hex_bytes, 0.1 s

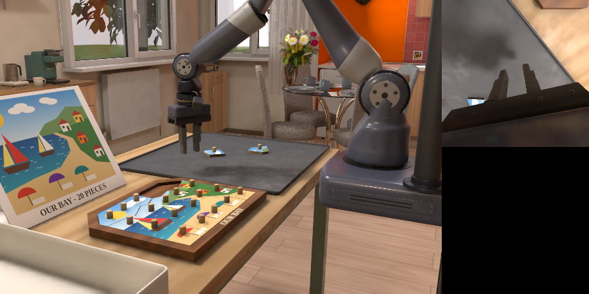R -85 305 1202, 0 100 -1, -82 -1 -58, 30. Base. Camera 376, 0 24 97, 100 0 0

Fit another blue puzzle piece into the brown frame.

7046F68017F880E947B9D800800800
